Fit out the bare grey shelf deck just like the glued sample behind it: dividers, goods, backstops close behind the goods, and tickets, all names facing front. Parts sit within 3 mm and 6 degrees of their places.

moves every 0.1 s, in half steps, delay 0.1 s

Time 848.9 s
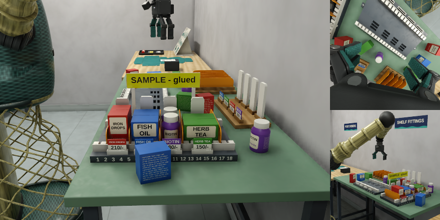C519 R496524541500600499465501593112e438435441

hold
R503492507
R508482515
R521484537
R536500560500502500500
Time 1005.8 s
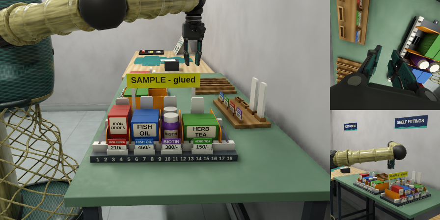C519 R529545531500600500400500493030e462495432

R603490444e515498520
R603490444500498498500e519498525
R603490444500496498500e522496531
R605490445e525496538
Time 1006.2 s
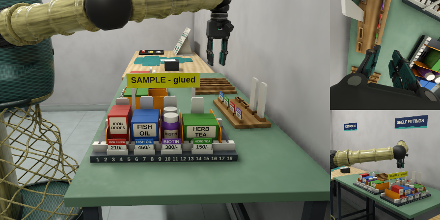C519 R552542519499600500400499492033e465495436

R603494446498498498500e528498545
R599496448e527496548
R579508457e526502544
R559518468e521508535
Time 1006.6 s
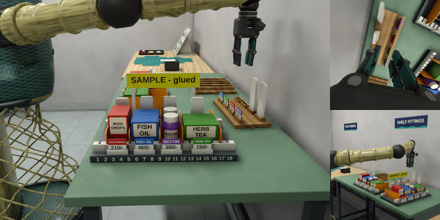C519 R574541506499600501400499490033e471494446

R535528483
R515530494
R502522500
hold
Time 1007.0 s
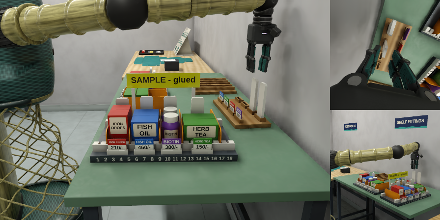C519 R583546501499600500400499490033e474496451

R497500504
hold
R500500502
hold
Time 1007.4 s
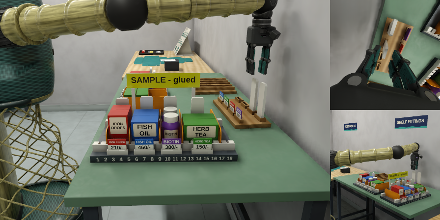C519 R583547502500600500400500490033e474496451

hold
hold
R498516502
R498536502498498500500
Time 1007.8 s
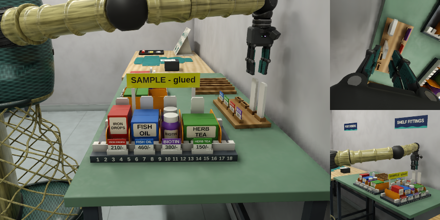C519 R583548502500600500400500490033e474496451

R500546500
R500542502e500520498
R498526502e499518496
R498508502
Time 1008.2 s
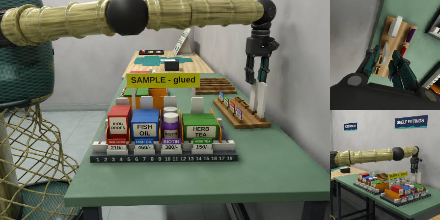C519 R583557502500600499401500489033e474499451

R500498502
hold
R500500502500500498467
hold
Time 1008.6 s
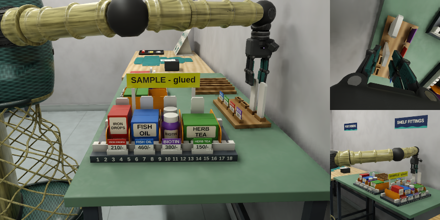C519 R583558502500600499401500489033e474500451

R498498500
hold
hold
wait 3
R498478502
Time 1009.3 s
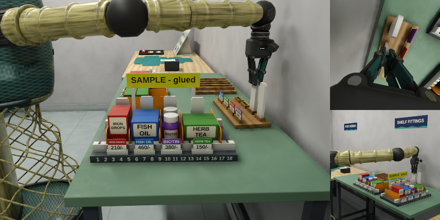C519 R583558502501600499401501489008e474500450

R495458503
R485440508
R468434513e488480482
R440436522500502502500
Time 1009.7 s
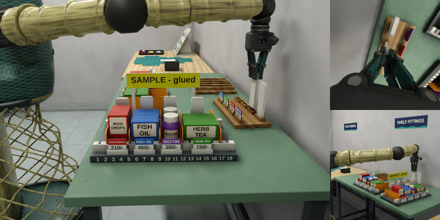C519 R582551502501600499401501489008e473497449

R415448530500502502500
R397464537500502502500
R389474542e463498446
R387482542502502502500e467506451
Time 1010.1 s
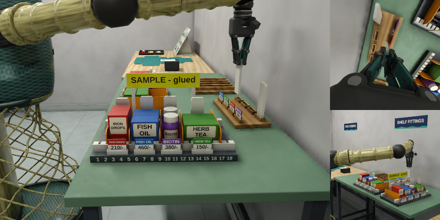C519 R565540508502600499400502491008e467493439

R387490542
R387492542501504504500
R384492544
R384490544500502502500e478502472
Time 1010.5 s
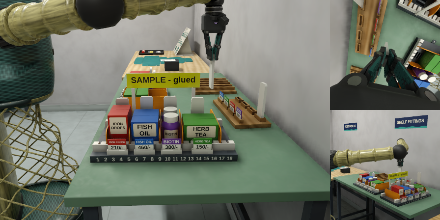C519 R541537517502600499400501492008e459493429

R385492542500502502500e481506477
R387494542501504504500e485504482
R387494542
R387500542500502502500
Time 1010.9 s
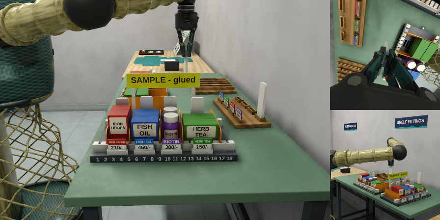C519 R517536526501600499400501495008e455494424

R391510542500502502500
R408524535
R429538526e500514498
R459554514
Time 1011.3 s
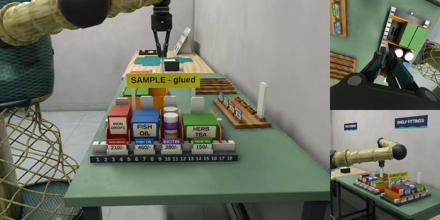C519 R494538534501600499400501496008e453493422

R483566508
R497560504
R500546500
R500524500
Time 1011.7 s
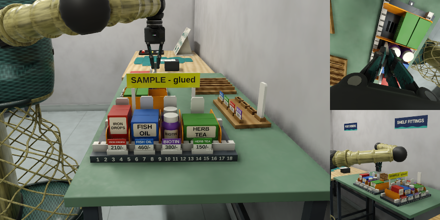C519 R489551536500600499400500496008e453496422

R498510500
hold
hold
hold
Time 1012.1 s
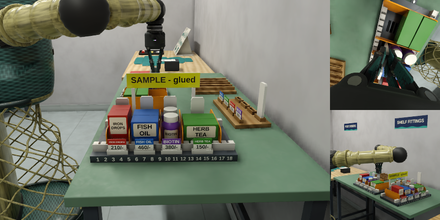C519 R489554536500600499400500496008e453497421

R493506503500502500500
R489512504
R492516503
R496516501e500514498
R498518502
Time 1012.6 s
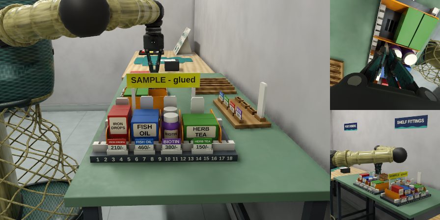C519 R487556537500600499400500497008e453498421

R500520502
R500520502
R500518500
R500512500
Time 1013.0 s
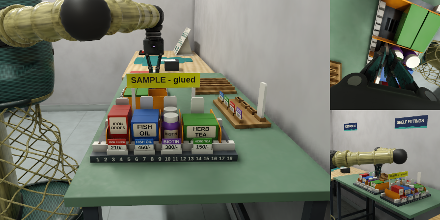C519 R487561537500600499400500497008e453500421

hold
hold
R500504502
R498502502500500498511
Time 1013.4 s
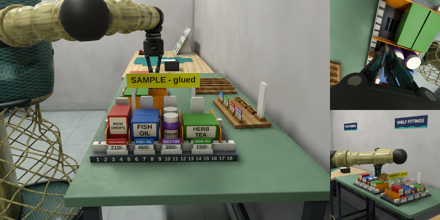C519 R487561537500600500400500497008e453500421

hold
hold
R500496502
hold
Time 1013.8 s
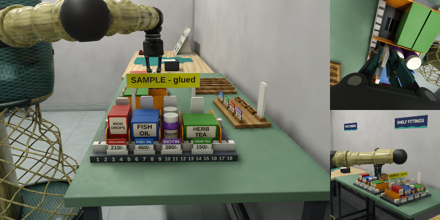C519 R487562537501600500400501497019e453501421

hold
hold
R500478500
R502456500
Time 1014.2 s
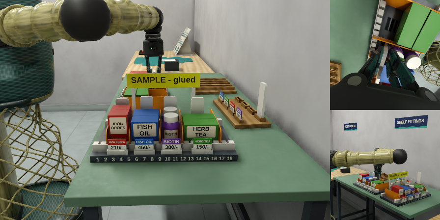C519 R487562537501600500400501497019e453500421

R513446494
R531450482
R564460467e493498493
R590472451e493504493
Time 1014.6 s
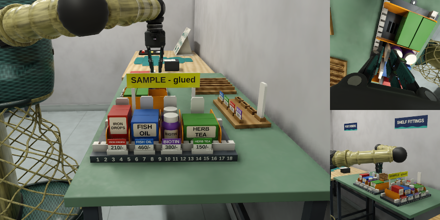C519 R491551535501600500400501497019e452497421

R605482443500498502500e495504493
R610486439500498500504
R612490440498498500500
R614490440498496498508
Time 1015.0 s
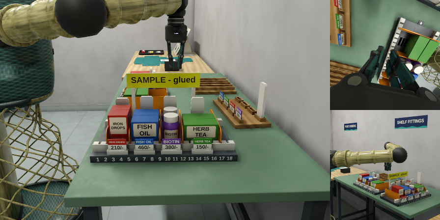C519 R512546523499600500400499496020e451497420

R612490440e512498514
R614488438498498498504e517502519
R614488440498498498500e523498526
R614490440498498498500e528494532
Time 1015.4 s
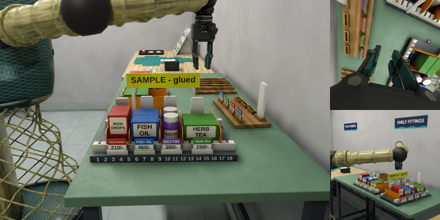C519 R537544510499600500400499494032e454497423

R614490440498498498500e529494537
R614490438498496498500e532490543
R612492442e539492552
R607494443e542496559
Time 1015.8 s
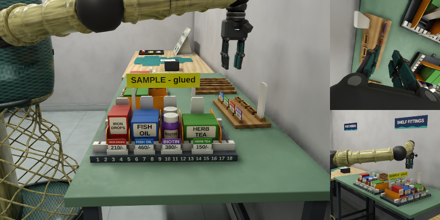C519 R565542494499600500400499491032e464495435

R594504451e536500556
R572516462499498496500
R544528478
R520534491
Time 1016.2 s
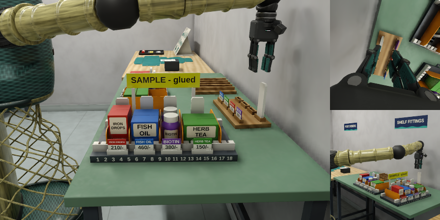C519 R582543485499600500400499490032e470495444

R504524499
R500508500
R498500502
R498500502
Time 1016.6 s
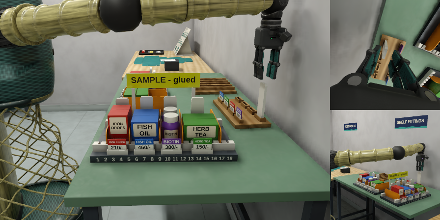C519 R585547484500600500400500490032e471496445

hold
hold
hold
R499520504
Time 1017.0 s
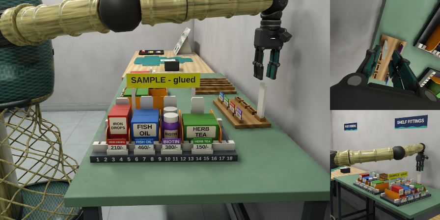C519 R585548484500600499400500490032e471497445

R501540504
R502550502e500524498
R500544500e504524499
R498528500
